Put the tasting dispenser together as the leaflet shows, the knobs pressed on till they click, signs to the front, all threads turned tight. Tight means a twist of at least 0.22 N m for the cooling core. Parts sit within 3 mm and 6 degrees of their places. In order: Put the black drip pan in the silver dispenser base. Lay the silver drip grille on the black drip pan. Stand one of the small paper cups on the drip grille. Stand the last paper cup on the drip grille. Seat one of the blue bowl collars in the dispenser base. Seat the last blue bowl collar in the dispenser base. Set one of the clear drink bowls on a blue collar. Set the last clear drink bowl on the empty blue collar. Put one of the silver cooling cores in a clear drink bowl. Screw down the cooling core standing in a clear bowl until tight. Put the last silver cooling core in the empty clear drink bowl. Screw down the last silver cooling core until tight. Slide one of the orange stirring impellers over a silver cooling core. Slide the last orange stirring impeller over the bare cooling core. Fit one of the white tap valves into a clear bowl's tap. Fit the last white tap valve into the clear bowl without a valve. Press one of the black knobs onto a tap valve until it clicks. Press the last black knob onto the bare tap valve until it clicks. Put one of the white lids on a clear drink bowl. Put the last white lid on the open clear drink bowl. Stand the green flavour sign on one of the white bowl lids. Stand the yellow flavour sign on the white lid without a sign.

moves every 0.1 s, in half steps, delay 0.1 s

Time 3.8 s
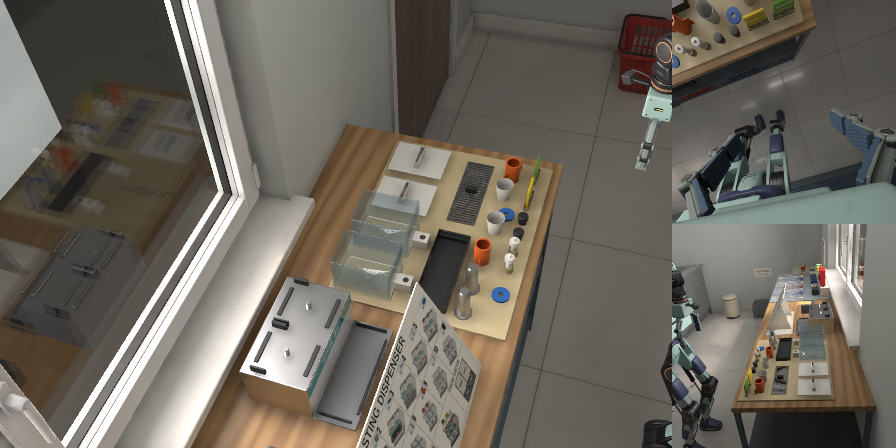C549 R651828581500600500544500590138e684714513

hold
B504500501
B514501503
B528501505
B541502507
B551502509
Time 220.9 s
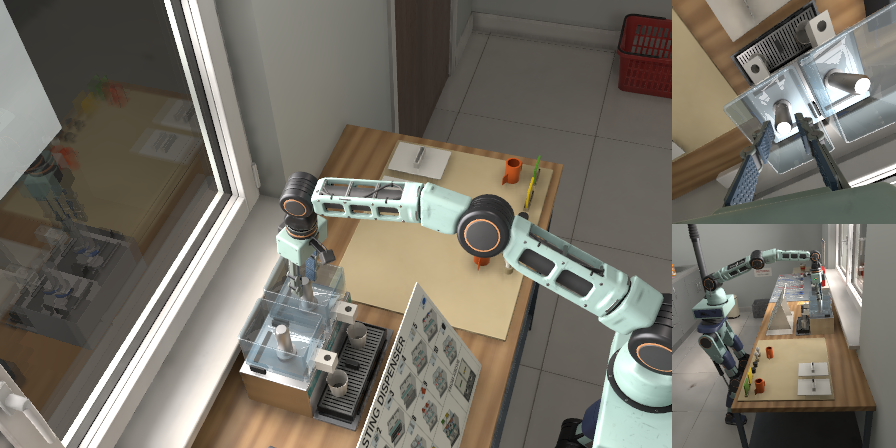C549 R452839507491600504442498419039e542769477

hold
R499502498498524501495
R499502498493566505500
R497502499491594505500
R497502499489602504500
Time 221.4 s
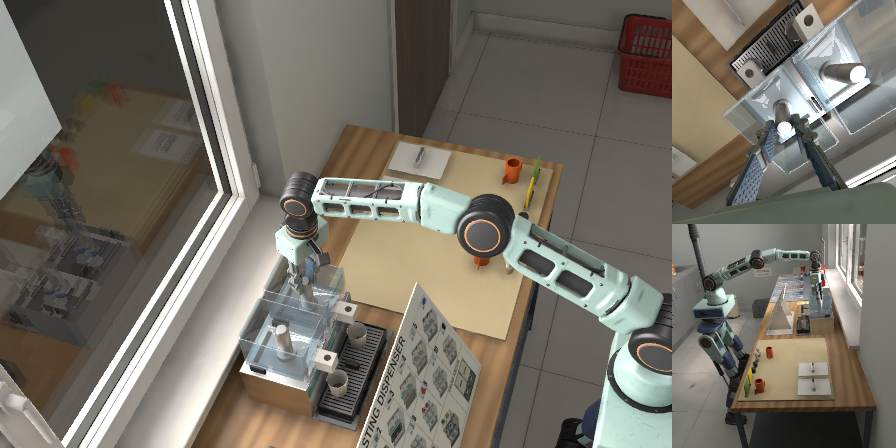C549 R452839507491599504425496434029e542768476

R497502499489602504500
R497502499489604504500
R497500499490604506500
R497500499491604505500
R497500499491604505500
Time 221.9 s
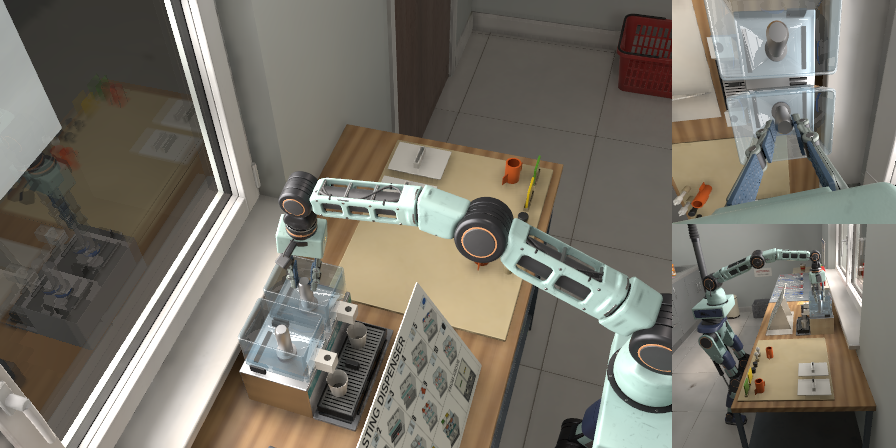C549 R452839507491600504404491526029e541768474

R500500500491604505500
R500500500490602506500
R500500500489602504500
R499500498491604504500
R499502498491604504500
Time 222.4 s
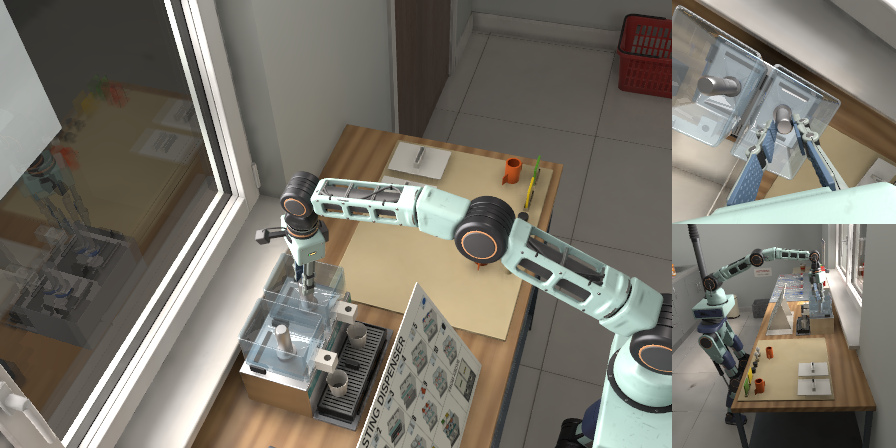C549 R452840507490599503470494595029e541766472

R500502500491604504500
R500502500489604504500
R499502498489604504500
R499500498489604504500
R499500498489602504500
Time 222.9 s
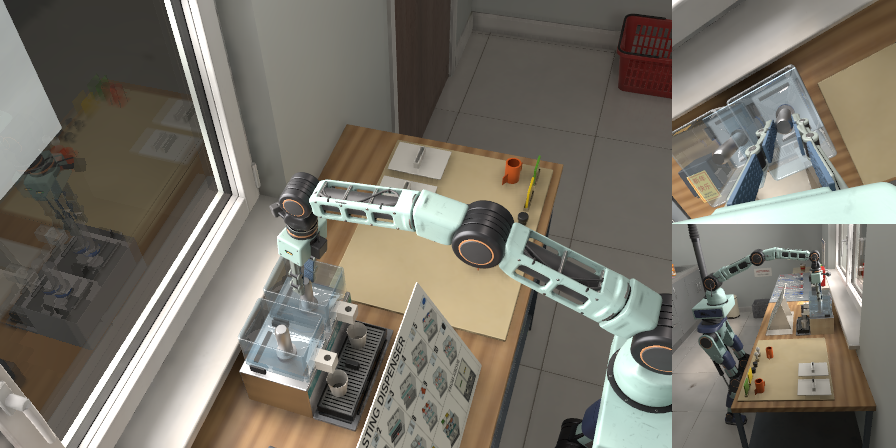C549 R452840507491599504564503577029e539766469

R499500498489604504500
R499500498490606506500
R499500498490604506500
R499500498490604506500
R497500499491602505500
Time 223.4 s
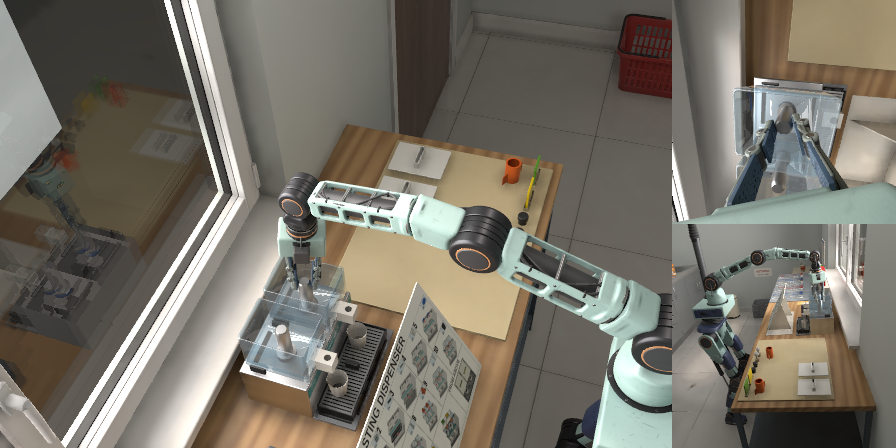C549 R452840507491600504599509489029e538767467

R498500501491604505500
R498500501491604505500
R500500500491604505500
R500500500491604504500
R500500500489602504500
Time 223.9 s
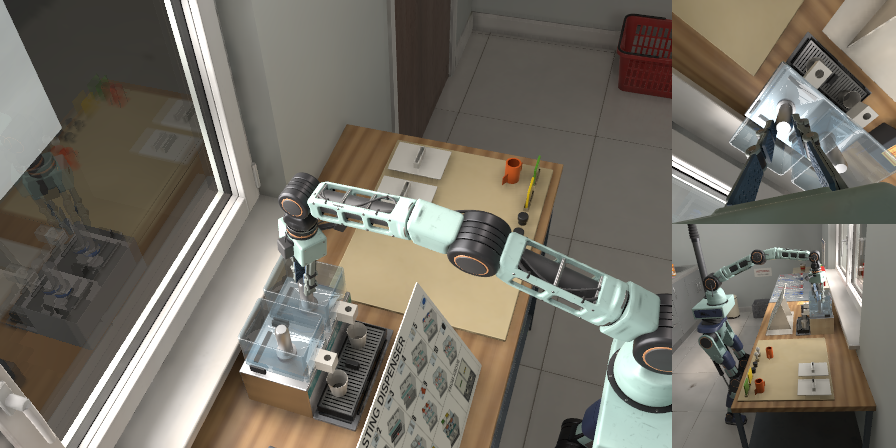C549 R452840507491599504545508411029e538767465

R500500500491604504500
R500500500493580503500
R500500500496538501500
hold
hold
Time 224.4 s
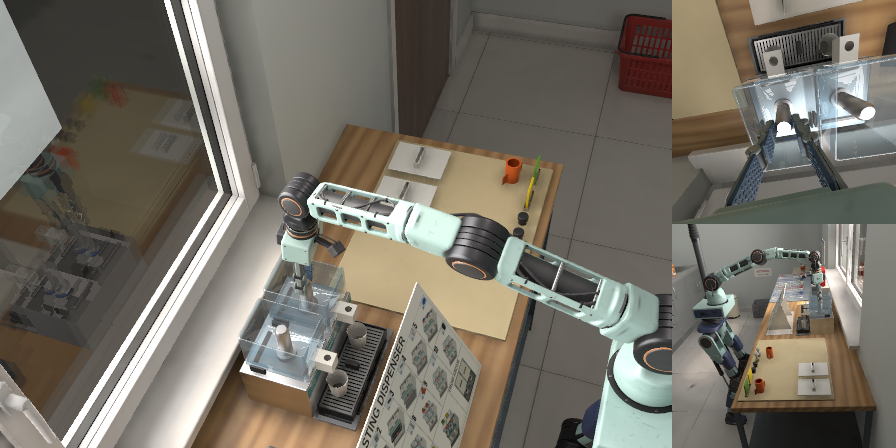C549 R452840507491599504471501404029e537768464

R500500500500500500511
hold
hold
R500500500
R500500500500494500500
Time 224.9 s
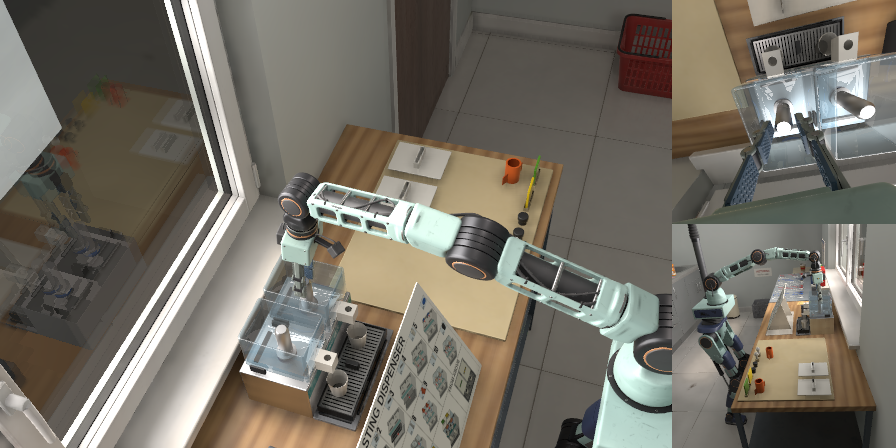C549 R452840507491599504471501404040e537768463

R500500500504456499500
R500500500507416497500
R500500500509400496500
R500500500509396496500
R500500500509396496500
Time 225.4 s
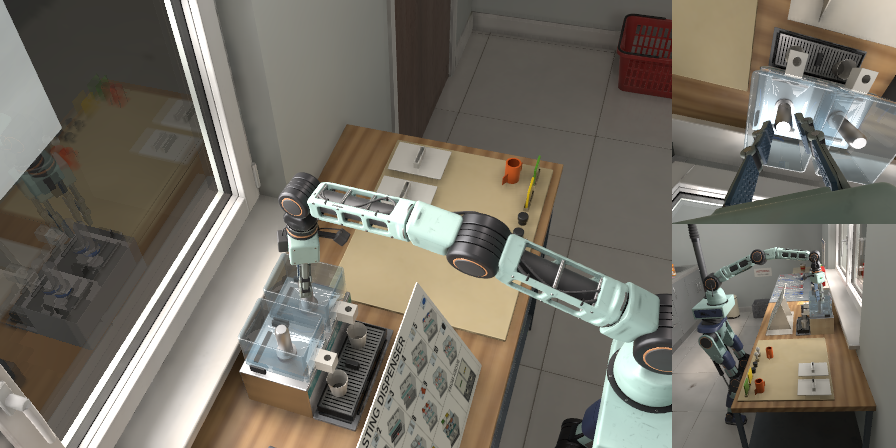C549 R452840507491599504522506403040e537767465

R500500500509396496500
R500500500509396496500
R500500500509396496500
R500500500509396496500
R500500500509398496500
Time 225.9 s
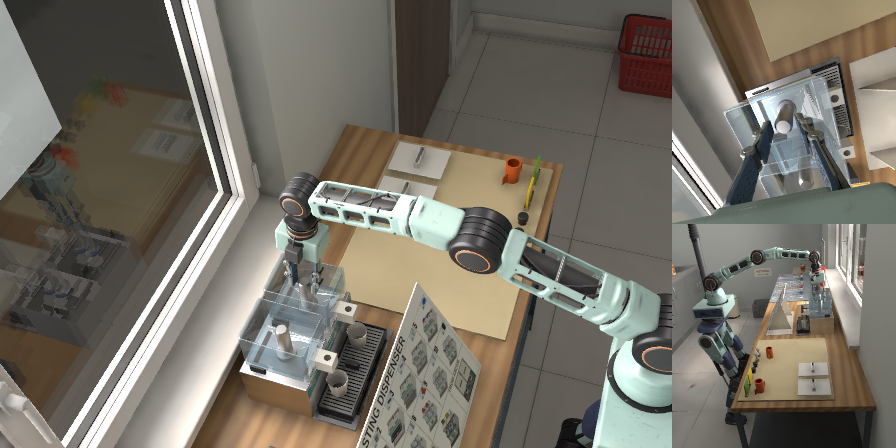C549 R452840507490599504594510467040e538767467

R500500500511396496500
R500500500511396496500
R500500500509398496500
R501500502509396495500
R500500500509396495500
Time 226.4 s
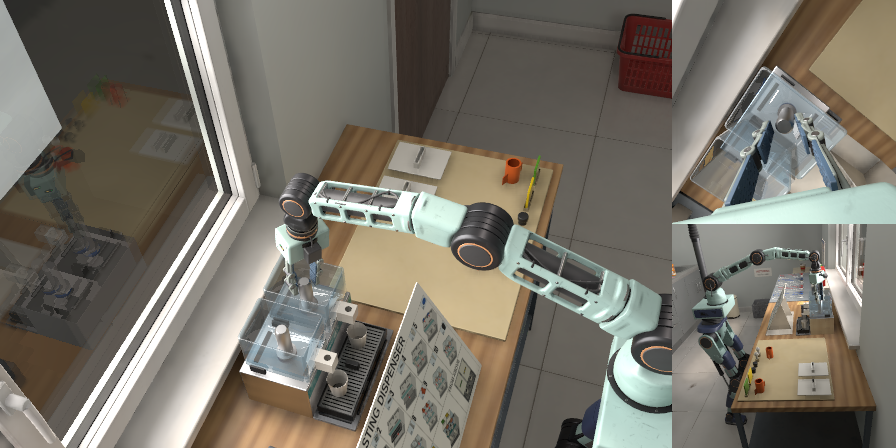C549 R452840507490599504580505560040e539766469

R499502498509398496500
R500500500509398496500
R501498502509396496500
R500500500509396496500
R499500498509396496500
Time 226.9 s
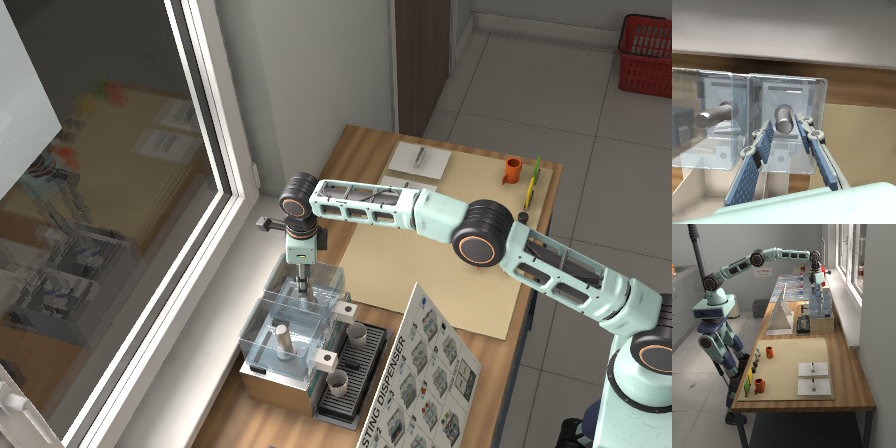C549 R452840507491600504493496600040e540767471

R500500500509396496500
R501500502509396496500
R500500500509396496500
R499500498509396496500
R500500500511396496500
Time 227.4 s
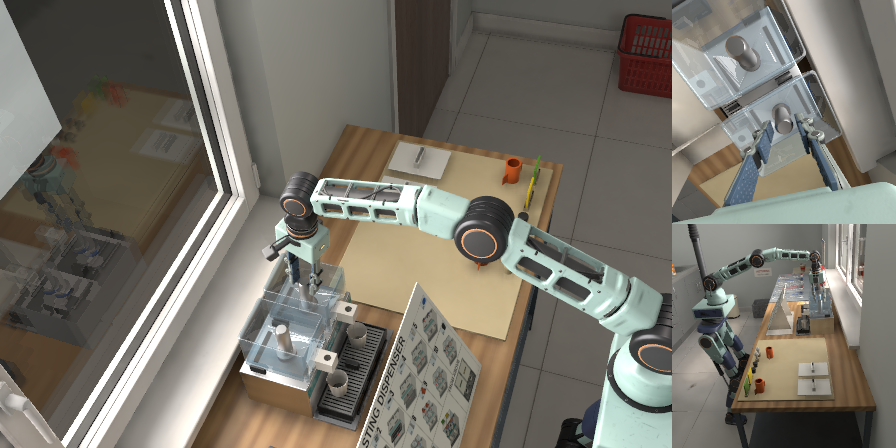C549 R452840507491600503413490549040e541767473

R501500502509396496500
R500500500509398496500
R500500500509396496500
R499500498509396496500
R500500500509404496500
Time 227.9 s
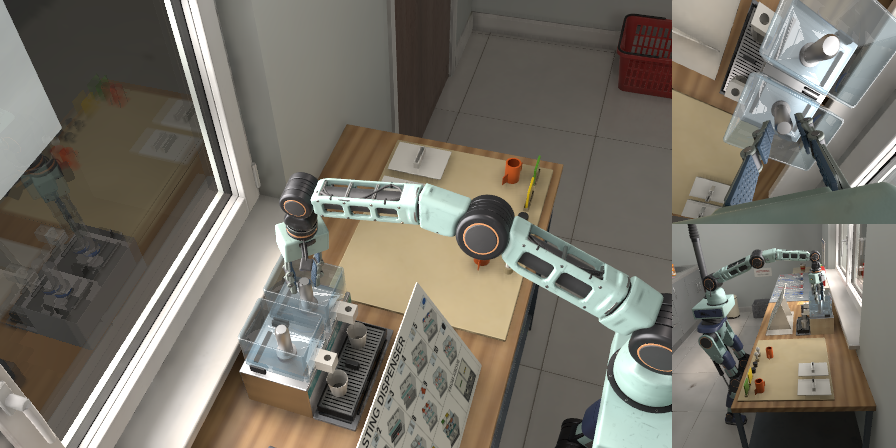C549 R452840507491600504412494453040e542768475

R500502500506440498500
hold
R500500500500498500500
hold
R500500500500500500486
hold
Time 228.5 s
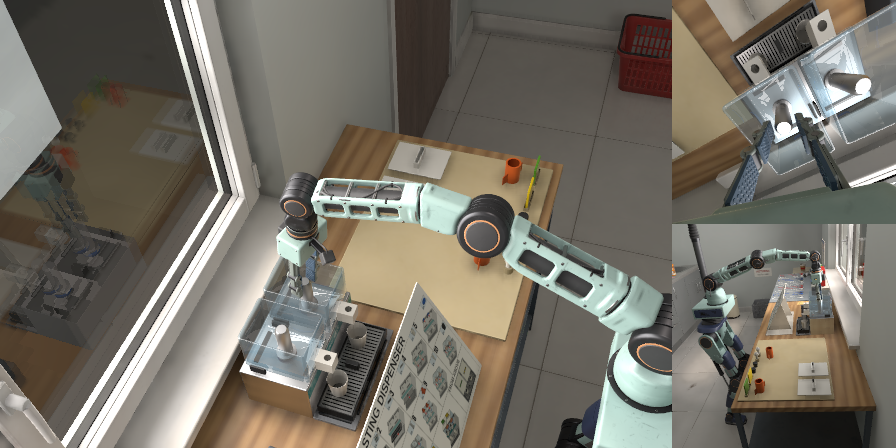C549 R452840507491600504442498419040e542768476

hold
hold
R497500499498508501495
R499500498496544501500
R499500498493582505500
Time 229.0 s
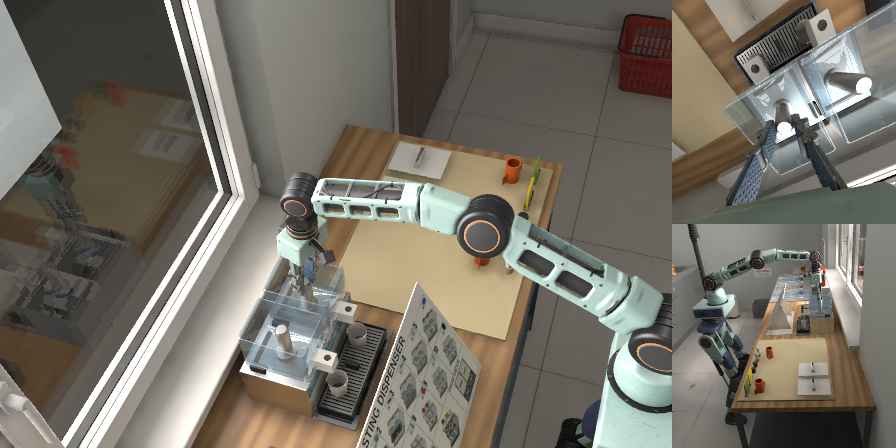C549 R452840507491600504440497420029e542769476

R499500498491600505500
R499500498489604504500
R499500498489604504500
R499500498490602506500
R497500499490604506500
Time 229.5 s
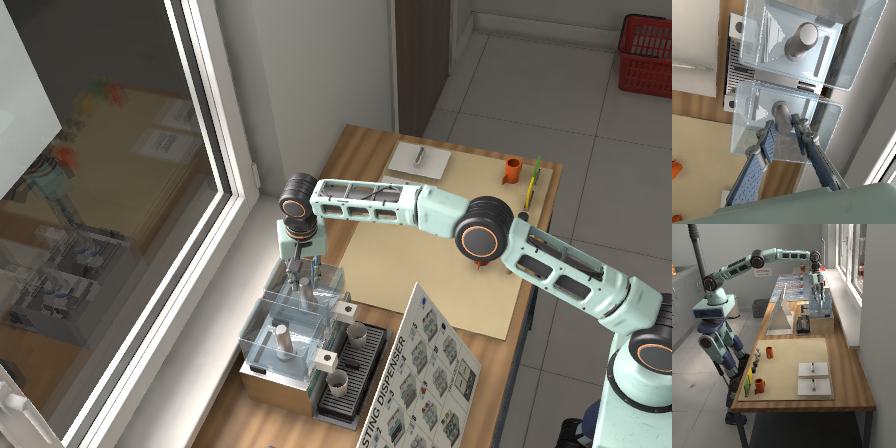C549 R452840507491600504400492497029e541768474

R497500499490604506500
R499500498491602505500
R499500498491604504500
R500500500491602504500
R500500500491602504500e502500499
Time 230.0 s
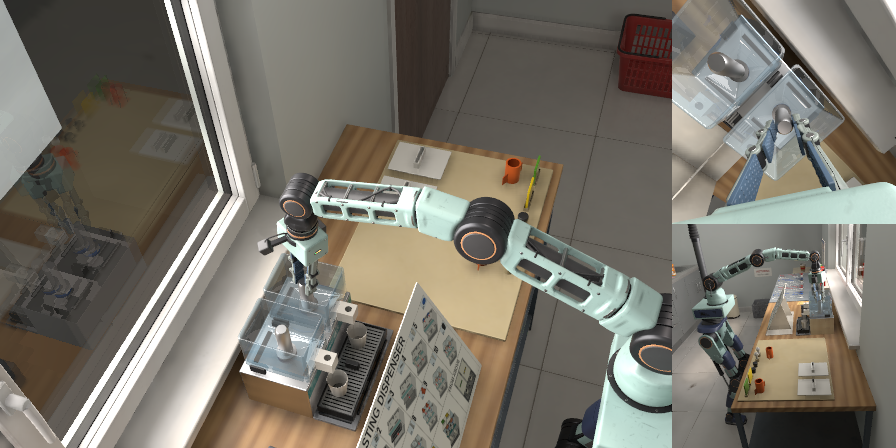C549 R452840507491600504444492583029e540767472

R500500500491604504500
R500500500489604504500
R500500500490604506500
R499500498491602504500
R499500498491604504500
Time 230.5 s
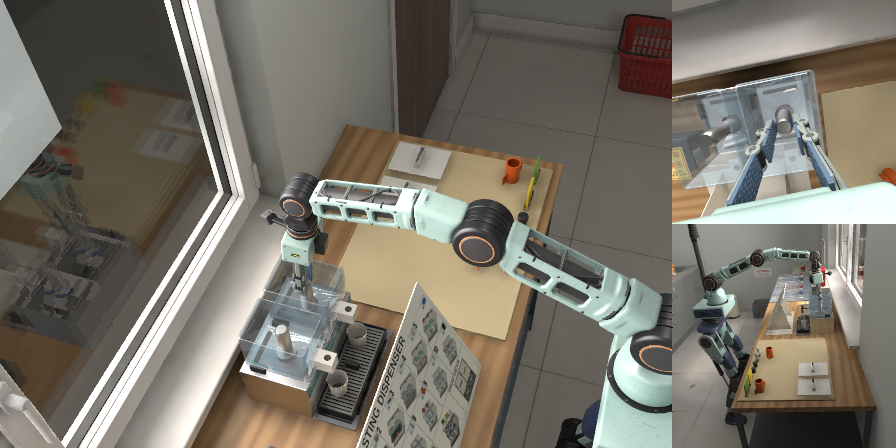C549 R452840507490599504538500593029e540766471

R499500498489604504500
R499500498490604506500
R499500498490604506500
R499500498490604506500
R499500498490604506500
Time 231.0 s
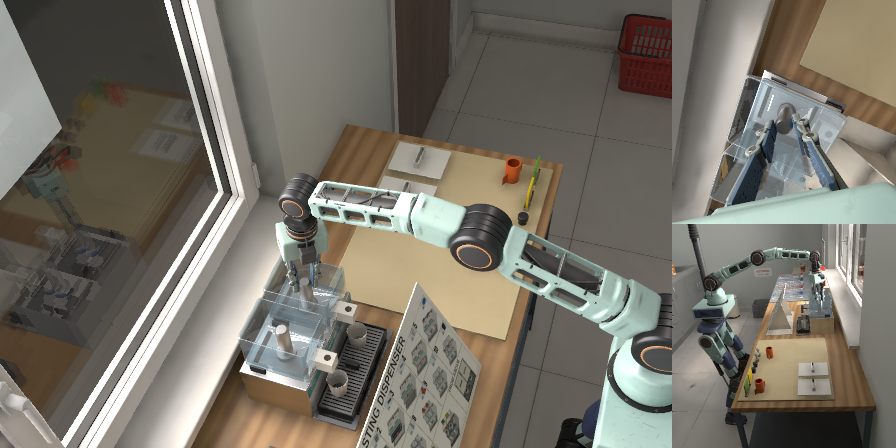C549 R452840507491600504598508519029e539767468

R499500498490604506500
R499500498490604506500
R497500499490604506500
R497500499491604504500
R497500499491604504500
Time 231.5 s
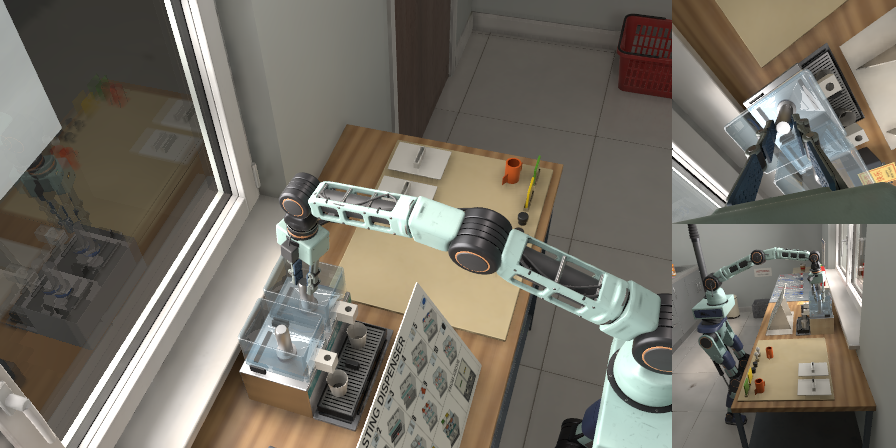C549 R452840507490599504569509428029e538767466

R500500500491602504500
R500500500491602505500
R500500500491598504500
R499500498494560502500
R500500500498522501500
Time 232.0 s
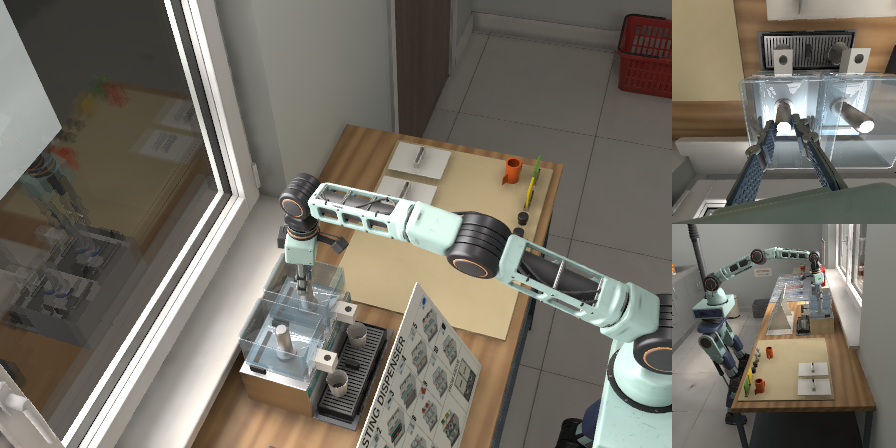C549 R452840507490599504480502402029e537767464

hold
hold
R500500500500498500511
hold
hold
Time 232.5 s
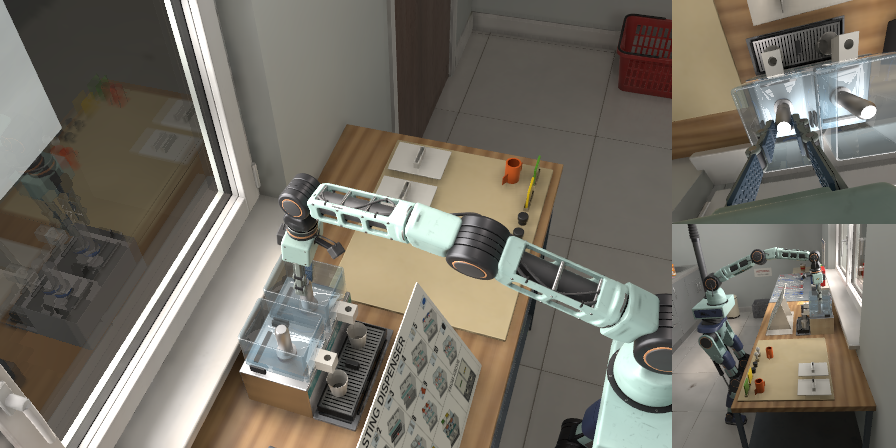C549 R452840507491599504471501404031e537767463

hold
R500500500500494500500
R500500500504456499500
R500500500507416497500
R500500500509398496500
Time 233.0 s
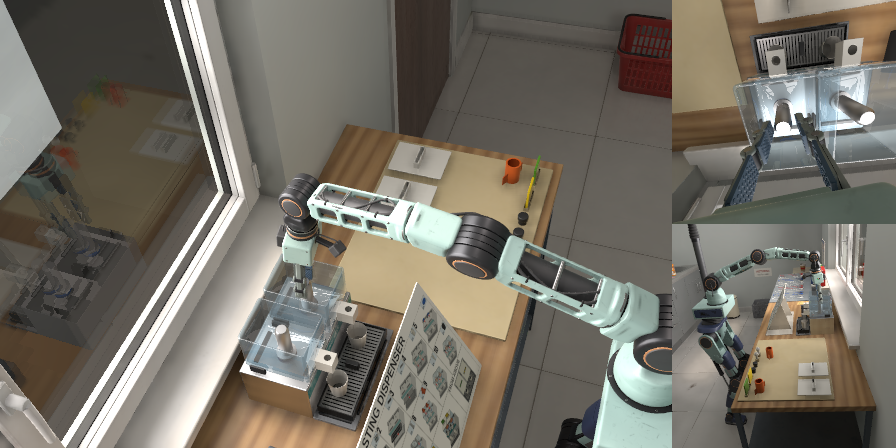C549 R452840507491599504485503401040e537767464

R500500500509394496500
R500500500509394496500
R501500502511394496500
R500500500511396496500
R499500498509394495500
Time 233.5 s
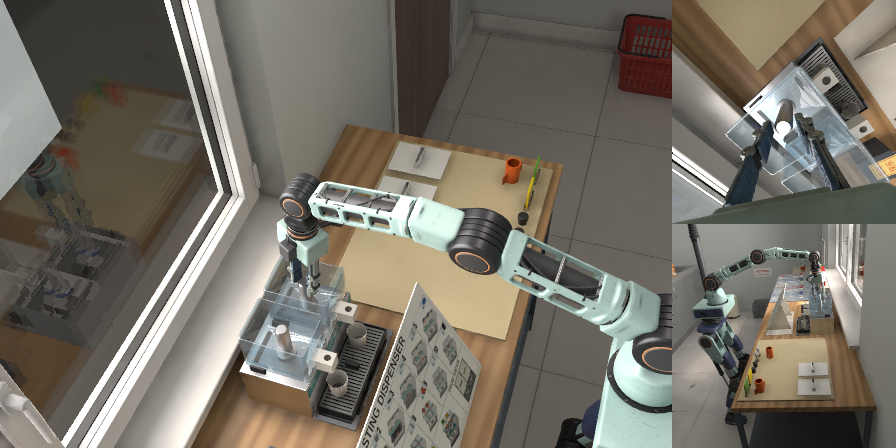C549 R452840507490599504574510434040e538766466

R500500500509394495500
R501502502509396496500
R500500500509394496500
R499500498509394496500
R500500500509396496500
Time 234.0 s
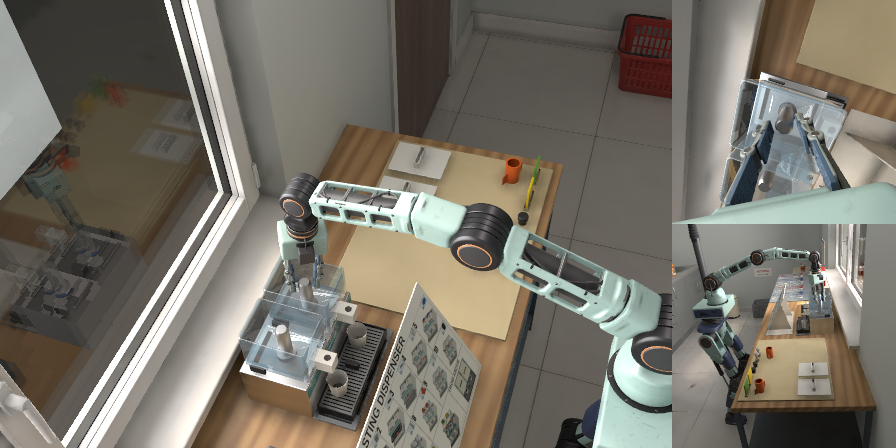C549 R452840507490599504595508529040e539767469

R500500500511394496500
R500500500511394496500
R500500500509394495500
R500500500509394495500
R500502500509392496500
